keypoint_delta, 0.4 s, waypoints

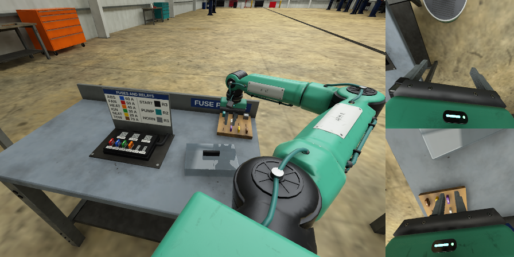R 178 474 671, -1 100 0, -98 -1 20, 24. L -440 205 11, 0 100 0, -53 0 -85, 110. Base. Head -58 37. Camera 578, 0 61 80, 100 0 0

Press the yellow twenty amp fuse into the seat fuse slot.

R561523535501500500501501500 L500500500 B500500500
